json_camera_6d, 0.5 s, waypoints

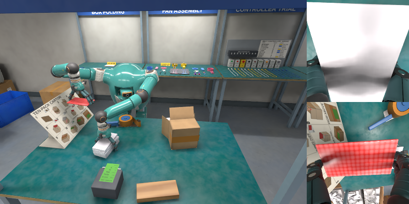R -496 -2 1099, 1 89 46, 96 13 -26, 126, tips 0 -89 137, 12 87 138, -12 87 138. L -308 296 1059, 1 89 46, 96 13 -27, 121, tips 0 70 145, 12 -68 146, -12 -68 147. Base. Camera 765, -1 -89 -46
{"right": {"position": [-0.496, -0.002, 1.099], "rotation": [0.288, -0.445, 0.848, 0.958, 0.126, -0.259], "gripper": 0.126, "thumb": [0.000, -0.089, 0.137], "index": [0.012, 0.087, 0.138], "middle": [-0.012, 0.087, 0.138]}, "left": {"position": [-0.308, 0.296, 1.059], "rotation": [0.295, -0.444, 0.846, 0.956, 0.129, -0.265], "gripper": 0.121, "thumb": [0.000, 0.070, 0.145], "index": [0.012, -0.068, 0.146], "middle": [-0.012, -0.068, 0.147]}, "base": [0.000, 0.000, 0.000]}

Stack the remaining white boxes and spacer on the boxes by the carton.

{"right": {"position": [-0.497, -0.001, 1.099], "rotation": [0.288, -0.446, 0.848, 0.958, 0.127, -0.259], "gripper": 0.126, "thumb": [0.000, -0.080, 0.141], "index": [0.012, 0.083, 0.140], "middle": [-0.012, 0.080, 0.142]}, "left": {"position": [-0.308, 0.296, 1.059], "rotation": [0.295, -0.445, 0.846, 0.956, 0.128, -0.265], "gripper": 0.115, "thumb": [0.000, 0.069, 0.145], "index": [0.012, -0.068, 0.146], "middle": [-0.012, -0.058, 0.147]}, "base": [0.000, 0.000, 0.000]}
